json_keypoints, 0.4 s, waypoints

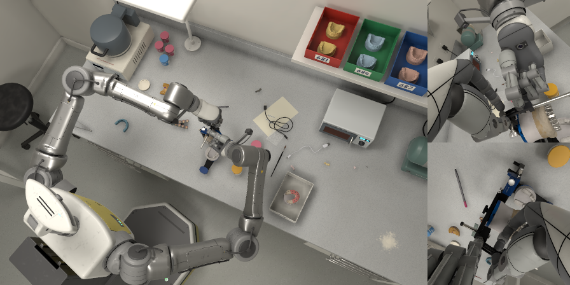R 621 -106 266, 0 100 -5, 0 -5 -100, 0, tips 18 41 122, 21 60 124, 7 49 67, -11 47 60. L 655 -102 279, 3 1 -100, -39 92 0, 3, tips 16 -36 134, 17 -64 136, 6 -48 77, -11 -44 68. Base. Camera 359 -541 1599, 17 28 -95, 61 -78 -12
{"right": {"points": [621.0, -225.9, 272.3, 621.4, -105.5, 276.1, 621.5, -106.5, 256.1], "thumb": [18.1, 41.0, 121.8], "index": [21.0, 59.7, 123.7], "middle": [6.8, 48.8, 67.4], "ring": [-11.0, 46.7, 59.6]}, "left": {"points": [652.0, -103.8, 399.2, 650.6, -91.5, 279.3, 659.6, -113.0, 279.2], "thumb": [16.3, -36.3, 133.7], "index": [17.3, -63.8, 135.5], "middle": [6.5, -47.9, 76.7], "ring": [-10.7, -43.7, 68.2]}, "base": [0.0, 0.0, 0.000]}

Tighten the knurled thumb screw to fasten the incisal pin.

{"right": {"points": [621.6, -226.2, 271.7, 622.0, -105.8, 275.3, 622.1, -106.9, 255.2], "thumb": [28.1, 60.0, 112.7], "index": [22.2, 42.6, 113.5], "middle": [6.8, 48.9, 67.4], "ring": [-11.0, 46.8, 60.0]}, "left": {"points": [651.8, -103.8, 399.9, 648.5, -95.9, 279.8, 662.3, -110.5, 280.1], "thumb": [17.2, -39.3, 134.7], "index": [16.3, -64.0, 135.6], "middle": [6.5, -46.9, 80.7], "ring": [-10.6, -43.7, 71.2]}, "base": [0.0, 0.2, 0.000]}
